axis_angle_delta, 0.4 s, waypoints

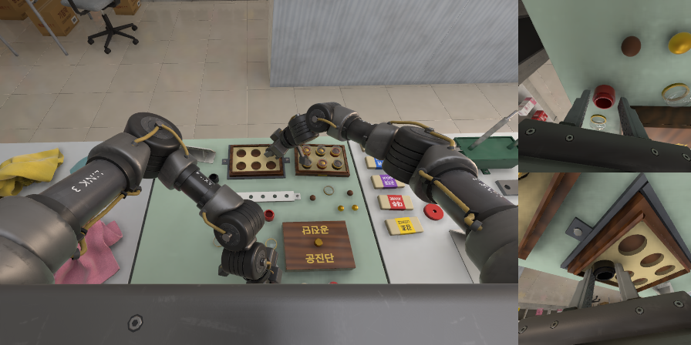R 647 -44 31, 30 41 -86, -82 57 -1, 34. L 208 -39 24, -9 -33 -94, 96 -26 0, 46. Base. Head 0 58. Camera 119 0 722, 53 0 -85, 0 -100 0

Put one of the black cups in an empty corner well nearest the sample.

right position: 0.0 0.0 -0.1; gripper: 4.9
left position: 0.0 0.0 0.0; gripper: 3.2
base: 0.0 0.0 0.0
